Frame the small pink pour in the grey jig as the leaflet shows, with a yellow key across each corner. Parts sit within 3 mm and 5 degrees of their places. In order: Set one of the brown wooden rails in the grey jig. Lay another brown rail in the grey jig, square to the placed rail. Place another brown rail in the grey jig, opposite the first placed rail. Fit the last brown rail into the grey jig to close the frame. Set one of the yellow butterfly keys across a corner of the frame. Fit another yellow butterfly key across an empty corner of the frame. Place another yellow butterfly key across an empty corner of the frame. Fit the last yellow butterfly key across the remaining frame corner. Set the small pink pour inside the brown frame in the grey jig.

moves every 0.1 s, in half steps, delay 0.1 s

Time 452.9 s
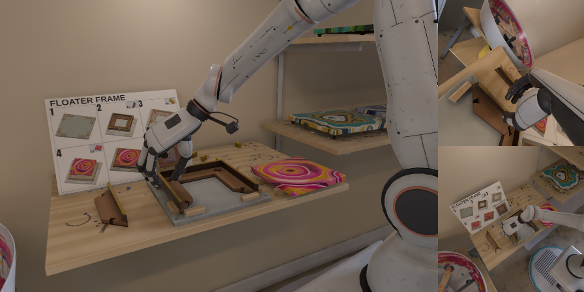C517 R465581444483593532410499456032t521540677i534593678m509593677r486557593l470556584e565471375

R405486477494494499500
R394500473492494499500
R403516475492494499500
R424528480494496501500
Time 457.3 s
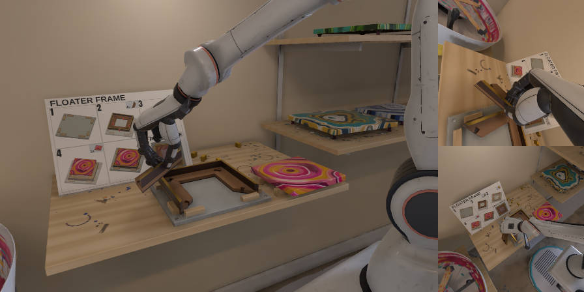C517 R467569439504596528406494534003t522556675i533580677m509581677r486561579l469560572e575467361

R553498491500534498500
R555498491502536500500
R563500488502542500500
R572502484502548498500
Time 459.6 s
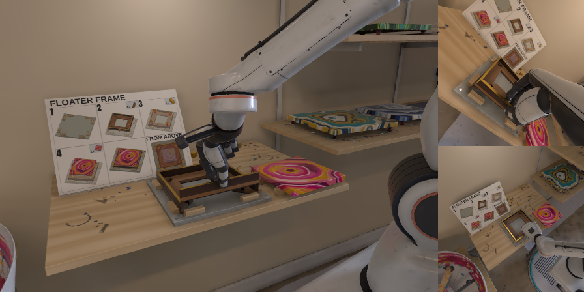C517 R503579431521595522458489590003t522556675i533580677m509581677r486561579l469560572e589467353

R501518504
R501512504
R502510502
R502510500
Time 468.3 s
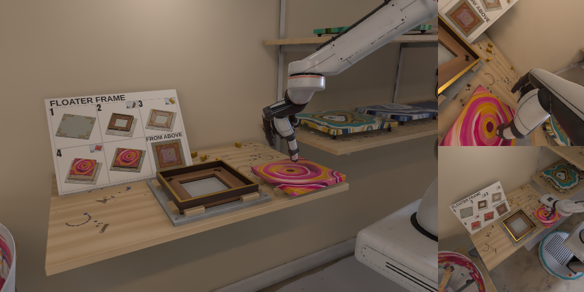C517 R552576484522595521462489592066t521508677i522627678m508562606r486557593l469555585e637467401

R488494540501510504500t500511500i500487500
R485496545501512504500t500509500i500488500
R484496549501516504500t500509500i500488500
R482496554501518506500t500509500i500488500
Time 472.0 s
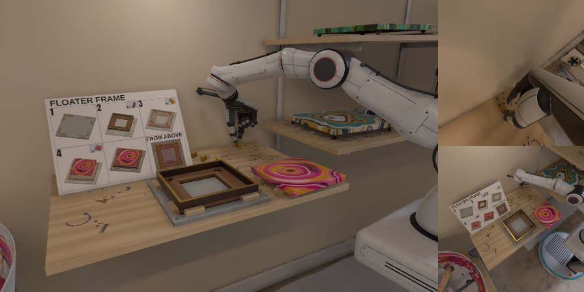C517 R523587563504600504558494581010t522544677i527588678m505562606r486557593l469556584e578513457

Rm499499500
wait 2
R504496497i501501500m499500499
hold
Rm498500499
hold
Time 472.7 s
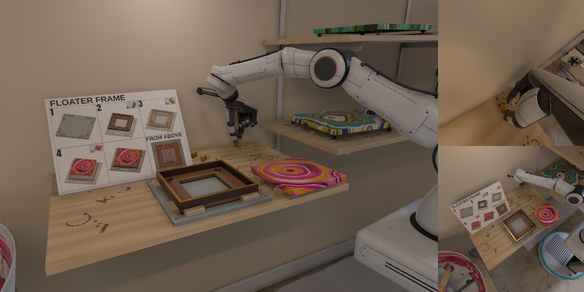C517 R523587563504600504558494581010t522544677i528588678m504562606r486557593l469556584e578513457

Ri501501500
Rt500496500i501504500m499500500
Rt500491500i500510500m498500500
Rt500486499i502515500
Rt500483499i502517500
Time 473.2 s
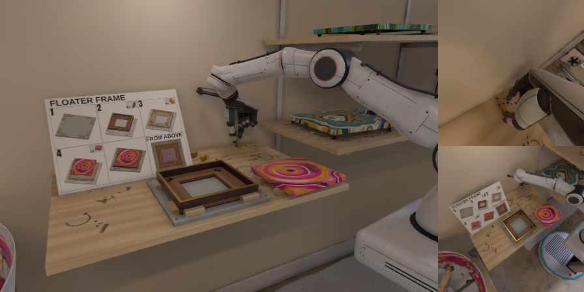C517 R523587563504600504558494581019t521538677i530594678m502562605r486558593l469556584e578513457

Rt500483500i501517500m499500500
hold
Ri498506500
Ri497502500r500499500
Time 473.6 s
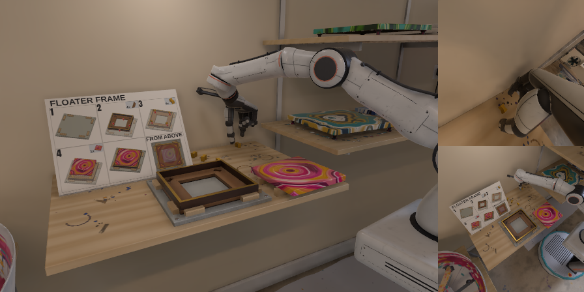C517 R523587563504600504558494581047t521519677i531614678m501562606r486558594l469556584e578513457

Ri497501500
Ri497500500r499499500
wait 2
Ri499500500
hold
Ri499499500
Ri498499500
hold
Rt500496500i498503500
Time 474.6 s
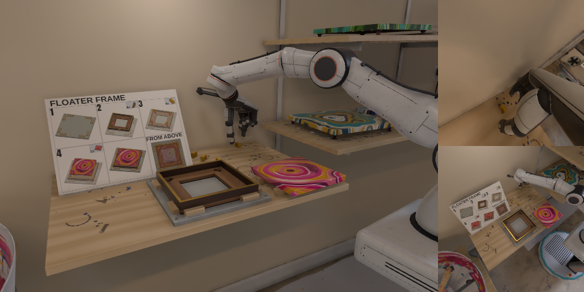C517 R523587563504600504558494581049t521518677i526615678m501562605r485557594l469556585e578513457

Rt500490500i497509500
Rt500485500i498514500
Rt500483500i497516500m501500500
Rt500483500i498512500
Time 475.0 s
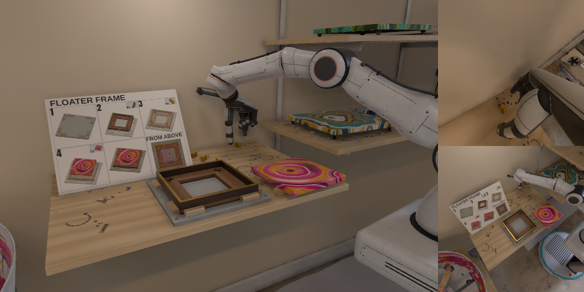C517 R523587563504600504558494581067t521506677i524628678m501562605r485557594l469556585e578513457

Rt500485500i498515499
Rt500487498i499512498
Ri499508498
Rr501500500
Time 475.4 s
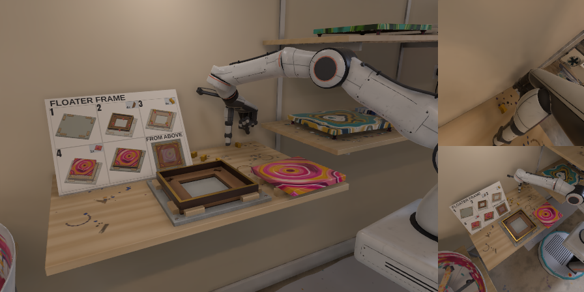C517 R523587563504600504558494581096t521487676i523647677m502561605r485557594l469556584e578513457

hold
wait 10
Rt500505501i499499500
Rt500512502i499493502
Rt500517501i499488501
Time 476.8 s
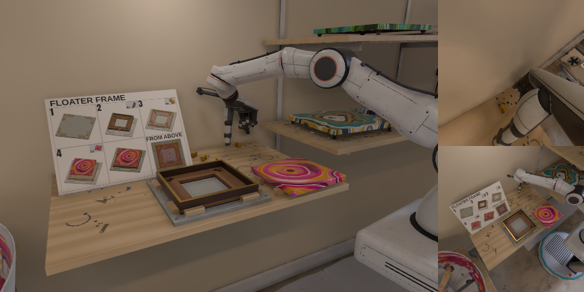C517 R523587563504600504558494581095t521488676i523646677m502561605r486557594l469556584e578513457

Rt500514501i499488501
Rt500511500i499489500
Rt500511500i499490500
Rt500512500i499490500
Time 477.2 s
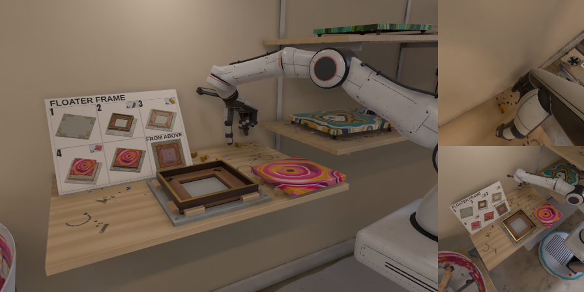C517 R523587563504600504558494581069t521506677i522631679m502561605r486557594l469556584e578513457

Rt500511500i499490500
Rt500510500i500490500
Rt500509500i500490500
Rt500509500i499490500
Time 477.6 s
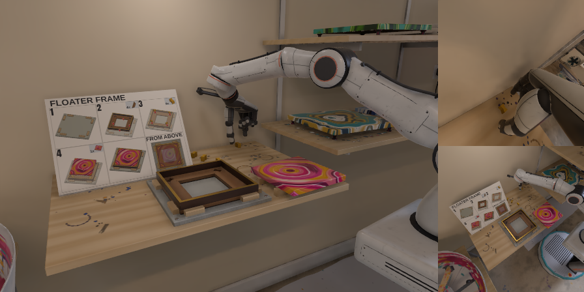C517 R523587563504600504558494581050t521520677i522620678m502561605r486557594l469556584e578513457

Rt500508500i499489500
Rt500509500i499489500
Rt500509500i499488500
Rt500510500i499488500m501502502
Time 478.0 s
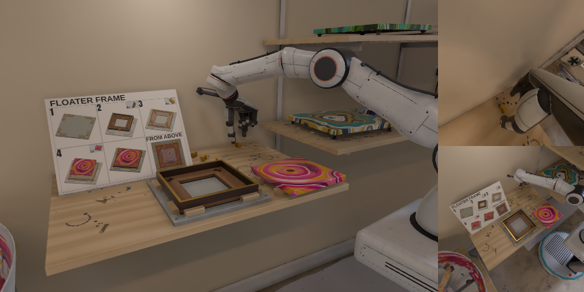C517 R523587563504600504558494581035t521530677i522614678m502560603r486557593l469556584e578513457

Rt500510500i499488500
Rt500509500i499487500
Rt500504499i499487499
Rt500503500i499486499
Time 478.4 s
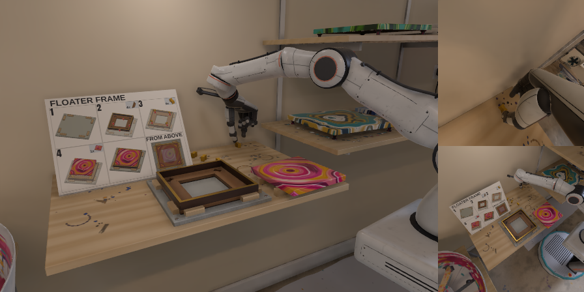C517 R523587563504600504558494581021t521542677i522609679m503559602r486557593l469556584e578513457

Ri499485499
hold
Ri499486499m500503504
Ri499485499
Ri499485499
Ri499484499
Rt500504499i499491498m500504504
Rt500500499i499493499m500504505
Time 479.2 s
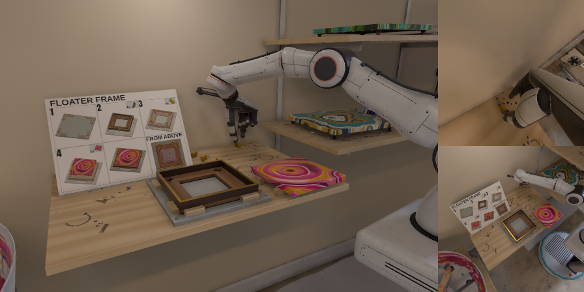C517 R523587563504600504558494581013t521546677i523602679m502558600r486557593l469556584e578513457

Ri499490499
Rt500498500i500486499
Rt500505499i500490498m499504503r500500499l501500499
Rt501513497i501483496m500503500r500500496l501500496
Rt502519495i502478494m500502498r500500496
Rm500501497r500500496l501501496
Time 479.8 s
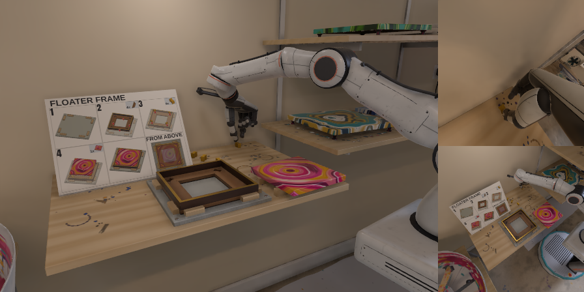C517 R523587563504600504558494581008t522550675i525599678m501558600r486557592l470556583e578513457

Rm500501497r500500496l501501496
Rt500502499i500492498m501501497r499501496
Rt498481505i497513503m500502501r499500499l501500500
Ri497509504m500504512r499500507l500498507
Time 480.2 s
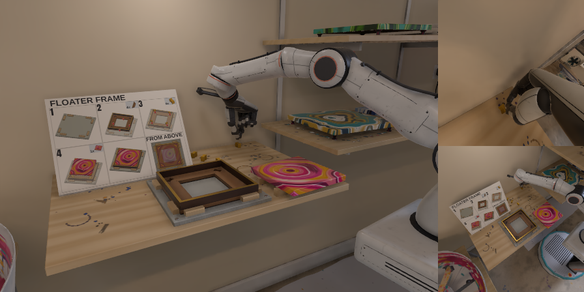C517 R523587563504600504558494581000t523564671i526583674m502558594r486557587l470557578e578513457

Ri497507503
Ri498495500r500500505
Rt500504499i499494498m500503505r500500501l501500500
Rt501512497i500486496m500503500r500501496l501501497
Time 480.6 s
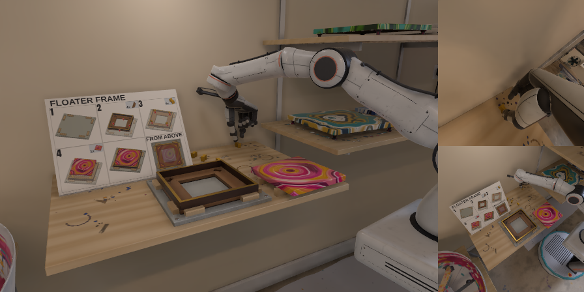C517 R523587563504600504558494581013t521545676i525599679m502558601r485557593l469555585e578513457

Rt501518495i501480495m499502498r500500496l501501496
Rt501515496m499500496r501500496l501501496
Ri501486497m500501497r501501496l501501496
Rt500502499m500501497r500501496l501501497
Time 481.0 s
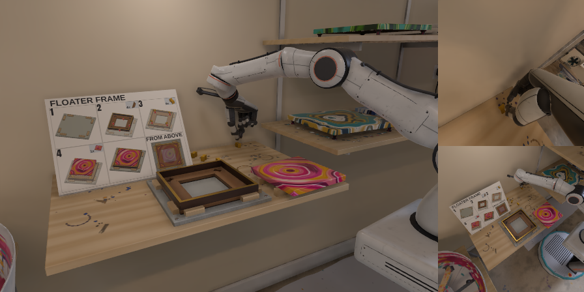C517 R523587563504600504558494581000t522562672i526587676m501558596r485557589l470556581e578513457

Rt499480505i498509503m500504510r500500506l500499505
Ri497508503
hold
Ri498498500
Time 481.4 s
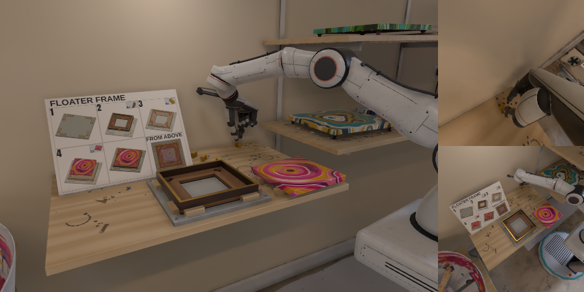C517 R523587563504600504558494581006t522549675i527594678m502559600r486557593l469556583e578513457

hold
Rm499503504r499500500
Ri498496499
Ri499499499
Rt500508498i499492497m499503502r500500498l501500498
Rt501516496i500485496m499502498r500500496l501501496
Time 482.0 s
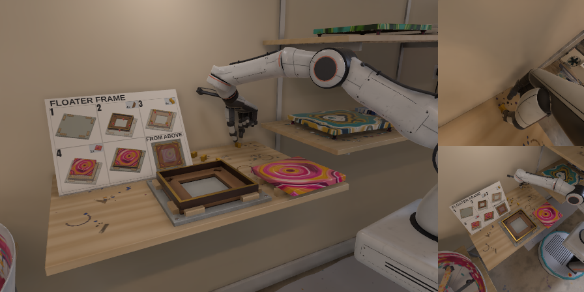C517 R523587563504600504558494581013t522544676i528597678m502560602r485557594l469556584e578513457

Rt502518495i501481495m500500496
Rt501512496i501485496m500499495r500500496l501501496
Rt500505498m500500496r500501496l501501497
Rt500502499m500500496r500501496l501501497
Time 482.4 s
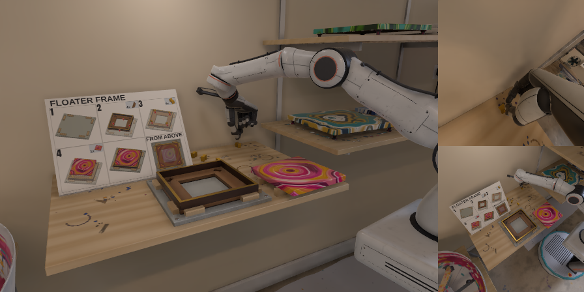C517 R523587563504600504558494581000t523562671i529580674m502559597r485557589l469557579e578513457

Rt500498501i499501501m500500495r500501496l501501497
Rt499491504i498508503m500500495r500501496l500501497
Rt498483505i497516504m499501500r500500499l501499500
Ri498508503m499503514r500499510l501497509
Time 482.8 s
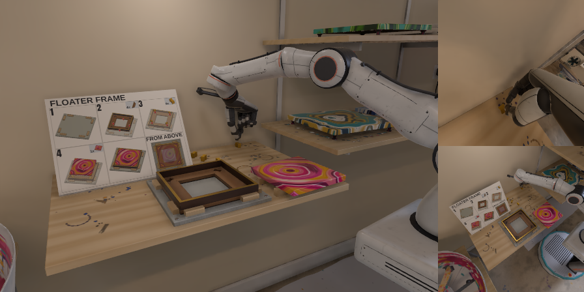C517 R523587563504600504558494581000t522556674i528584676m502559591r485558584l469559575e578513457

Ri497503501
Ri498499500m500502510
hold
Ri498494499
Rt500502500i498498499
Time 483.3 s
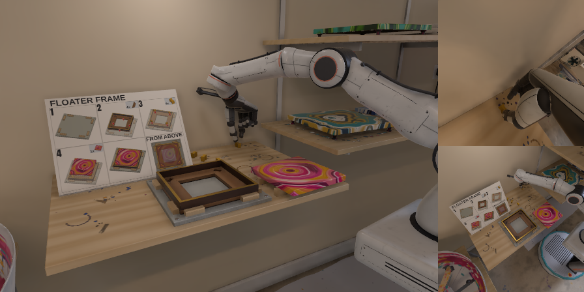C517 R523587563504600504558494581013t521544676i527598679m501559601r485557594l469555585e578513457

Rt501509498i500491497m500503501r500500497l501500498
Rt502516495i501483495m500502498r500500496l501501496
Rt502517494i501481495m500500496r500500496
Rt501511496m500500495r500500496l501501496
Rt500505499m500500496r499501496l501501497
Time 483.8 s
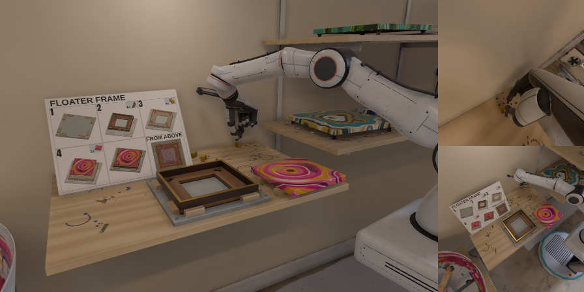C517 R523587563504600504558494581000t523559672i529586675m501560598r485557590l470556581e578513457

Rt500501500m500500496r499501496l501501497
Ri500497499m500501497r500501496l501501497
Ri501496500m498501498r500501497l500500498
R502494500t499490504i500503502m498501500r500500499
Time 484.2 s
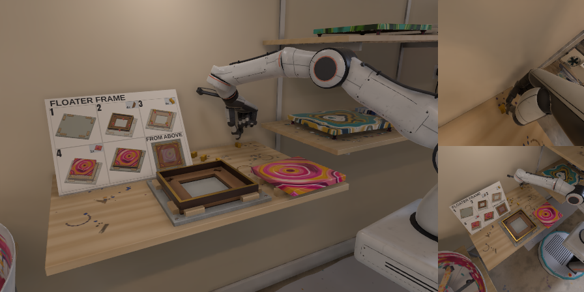C517 R523587563504600504558494581000t523563671i528581674m502559593r485558586l469558577e578513457

R502488500t499466509i498531508m498500504r500500503l501500502
R504482499t498434506i500556505m499501509r500497505l502497505
R504480499t499434499i501557499m500502509r500497505l502497505
R502484500i498532496m501502507r499498504l501499505
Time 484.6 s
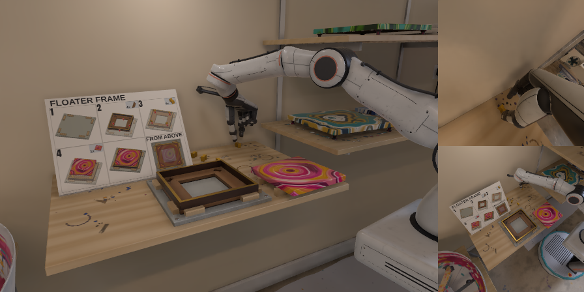C517 R523585563504600504558494581037t522527680i528612682m500560596r484558588l469557579e578512456

R502492498i495515496m501500504r499500503l501500503
Ri495505498m500500503
Ri498503499r500501501l501500501
Ri498501499m500501502
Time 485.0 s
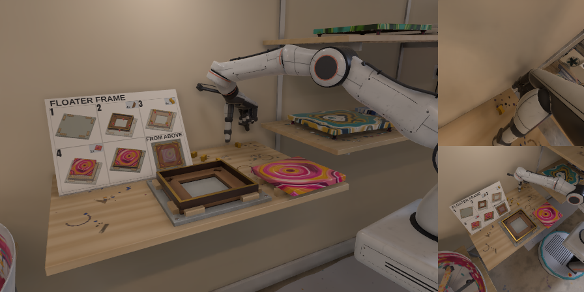C517 R523583562504600504558494581098t521485675i524647677m501561604r484556593l469555584e578512456

hold
hold
Ri499500500m498500500r499500500
Ri500500501m498500501
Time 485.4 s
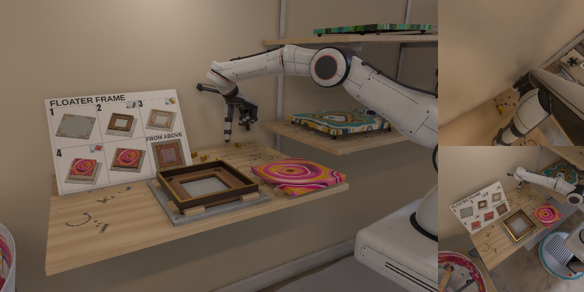C517 R523583562504600504558494581099t521484675i523648676m501562605r484557594l469555585e578512456

Ri504500501m499501517
Rm500519548
Ri507499501m501562567
Ri505498501m501580552
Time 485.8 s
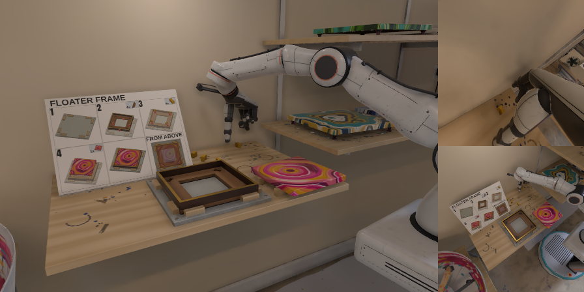C517 R523583562504600504558494581104t521484675i527650676m507569642r483557594l469555585e578512456

Ri506499500m497558521
Rm502532502
Ri503502499m502513499
Ri502506498m504508500
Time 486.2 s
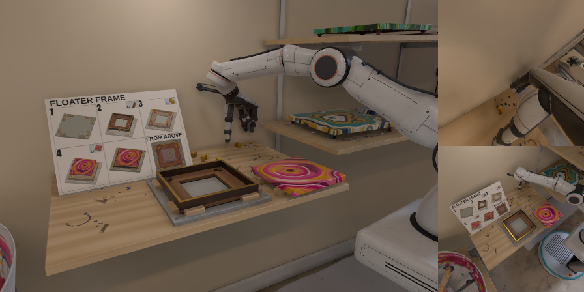C517 R523583562504600504558494581136t521484675i533643679m503645678r483557594l469555585e578512456

R502498500i502508497m503502500
Ri502509497m502501500
Ri500506498
Ri499505498m501495500
Ri496505498m499467496
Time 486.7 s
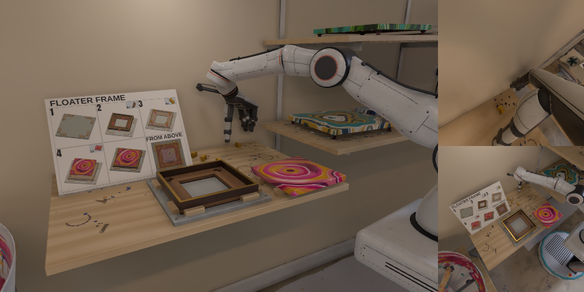C517 R523583562504600504558494581136t521484675i533644678m507649678r483557594l469555585e578512456

Ri494504498m499429471
Ri491505498m501428444
Ri493504498m503455440
Rm502483464
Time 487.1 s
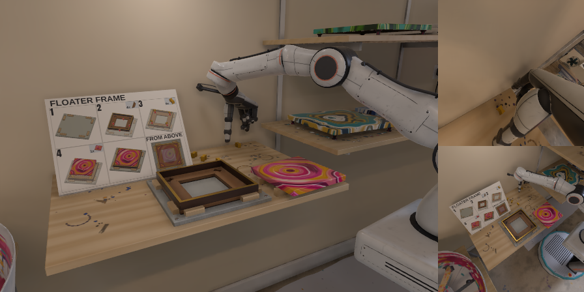C517 R523583563504600504558494581102t521484675i524645678m507571634r483557594l469555585e578512456

Rm500495488
Rm500498492
hold
Rm501500496
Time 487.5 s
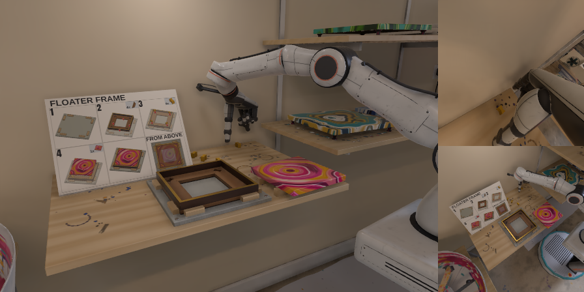C517 R523583563504600504558494581098t521484675i522645677m508562608r483557594l469555585e578512456

hold
hold
Rt500511502i499495501r501500500
Rt500516502i499489501
Rt500516501i500490500
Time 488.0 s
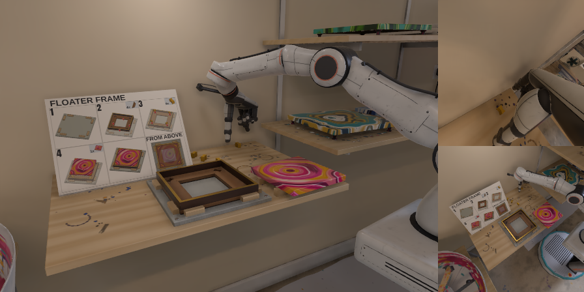C517 R523583563504600504558494581089t521491676i521640679m509562606r484557594l469555585e578512456

Rt500511500i500493499
Rt500510499i500493499
Rt500512500i500489500
Rt500512500i500489500
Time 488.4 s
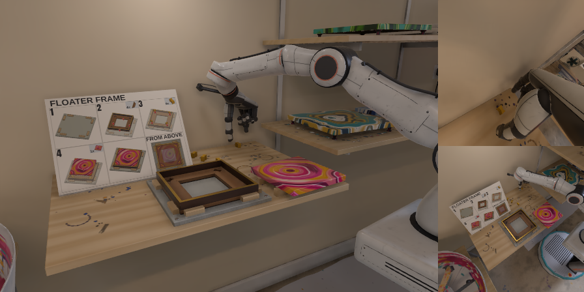C517 R523583563504600504558494581066t522508677i521628678m509562606r484557594l469555585e578512456

Rt500511500i500488500
Rt500510500i500489500
Rt500509500i500488500
Rt500509500i500488500
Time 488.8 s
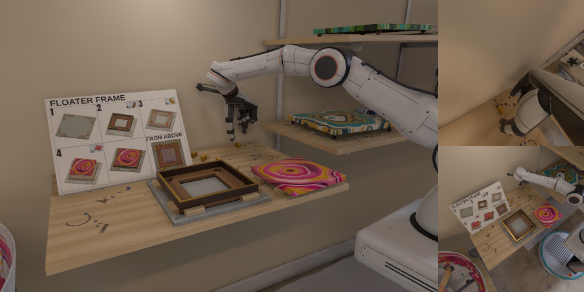C517 R523583563504600504558494581045t521521677i521613678m509562606r484557594l469555585e578512456

Rt500509500i500488500
Rt500509500i500487500
Rt500510500i500487500
Rt500510500i501487500
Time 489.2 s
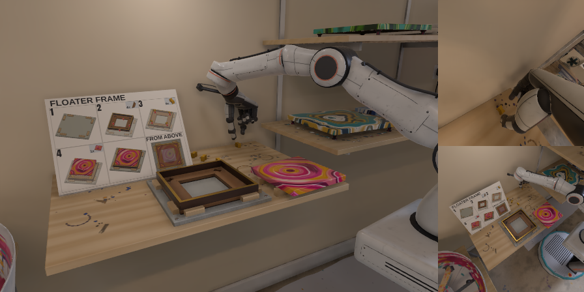C517 R523583563504600504558494581026t521533677i521597678m509562606r484557594l469555585e578512456

Rt500511500i501488500
Rt500511500i500494500
Rt500502499i500496499
Rt501511497i502486496m500500497r500500497l501501498
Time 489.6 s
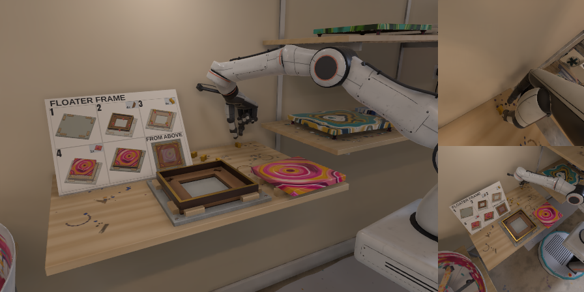C517 R523583563504600504558494581006t522546677i522585678m509562606r484557594l469555585e578512456

Rt500503500i500499500m500499500r499500500l501500500
Rt500501501m500500501
Ri499506501
Rt500508497i501492497m500500498r500501498l501500498
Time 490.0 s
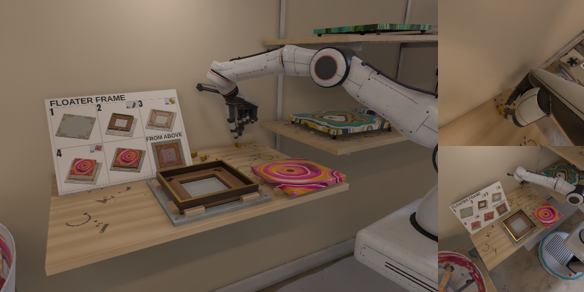C517 R523583563504600504558494581002t522549676i523582678m509562606r484557594l469555585e578512456

R502500500t500501500i500501500m500500499r499500500l501500500
hold
Ri499506502m500500501
hold
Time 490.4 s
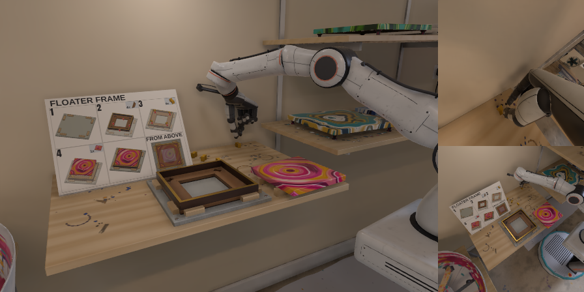C517 R523584563504600504558494581001t522550676i523582678m509562605r483557593l469555585e578512456

R504500497
hold
R502500500
hold
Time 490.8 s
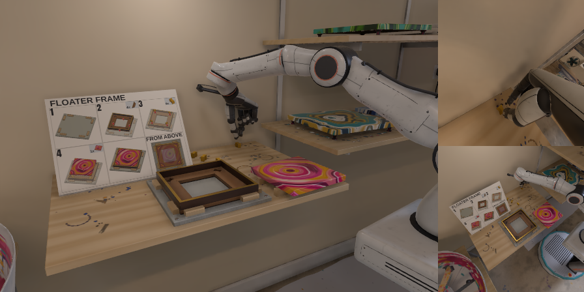C517 R523584562504600504558494581002t522549677i522583678m509562605r483557594l469555585e578512456

R502500500
hold
hold
R502500498
hold
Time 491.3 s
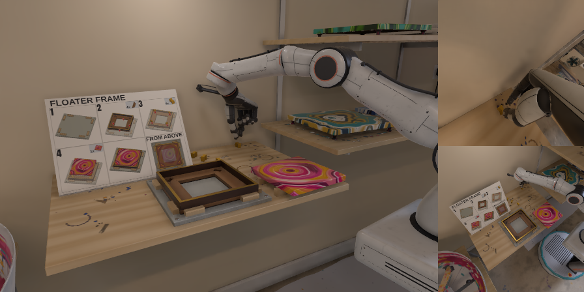C517 R523584563504600504558494581002t522549677i522583678m509562605r483557594l469555585e578513456

hold
R504498499
R504500499
hold
R502500500
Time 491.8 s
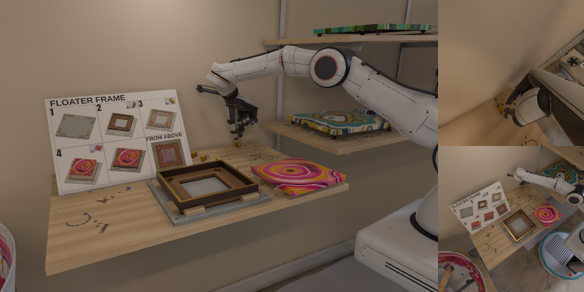C517 R523585562504600504558494581002t522549677i522583678m509562605r483557594l469555585e578512456

hold
hold
hold
R502500498
hold
